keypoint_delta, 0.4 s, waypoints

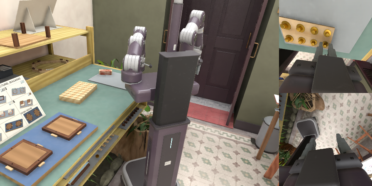R 471 614 1579, 1 100 1, 93 -1 36, 71. L 46 734 1673, 0 100 -1, 40 1 92, 20. Base. Camera 786, 3 46 89, 100 -6 0

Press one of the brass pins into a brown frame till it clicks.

L500518499501499500501500500 B500500500
